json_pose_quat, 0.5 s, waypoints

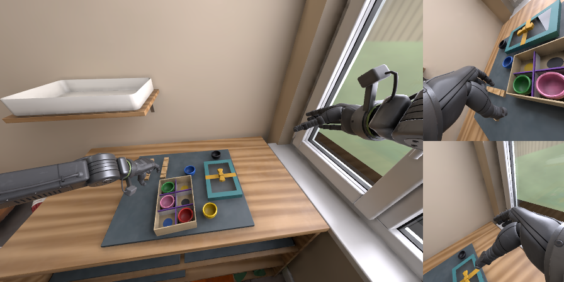R 427 -290 385, 64 50 -59, 61 -79 0, 81, tips 13 -10 103, 18 89 104, 3 90 105, -11 90 102, -24 88 86. L 533 173 121, 22 5 -97, -76 64 -14, 36, tips 13 -6 104, 13 -72 106, 5 -37 60, -8 -34 53, -18 -33 47. Base. Camera 140 -12 553, 81 -11 -58, -13 -99 0
{"right": {"position": [0.427, -0.290, 0.385], "rotation": [0.147, -0.843, -0.288, -0.431], "gripper": 0.081, "thumb": [0.013, -0.010, 0.103], "index": [0.018, 0.089, 0.104], "middle": [0.003, 0.090, 0.105], "ring": [-0.011, 0.090, 0.102], "little": [-0.024, 0.088, 0.086]}, "left": {"position": [0.533, 0.173, 0.121], "rotation": [0.113, -0.426, 0.897, -0.024], "gripper": 0.036, "thumb": [0.013, -0.006, 0.104], "index": [0.013, -0.072, 0.106], "middle": [0.005, -0.037, 0.060], "ring": [-0.008, -0.034, 0.053], "little": [-0.018, -0.033, 0.047]}, "base": [0.000, 0.000, 0.000]}

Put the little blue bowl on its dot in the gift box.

{"right": {"position": [0.427, -0.289, 0.385], "rotation": [0.146, -0.842, -0.288, -0.431]}, "left": {"position": [0.533, 0.280, 0.176], "rotation": [0.133, -0.439, 0.868, -0.189], "index": [0.013, -0.072, 0.105], "middle": [0.005, -0.037, 0.062], "ring": [-0.008, -0.034, 0.055], "little": [-0.018, -0.034, 0.049]}}
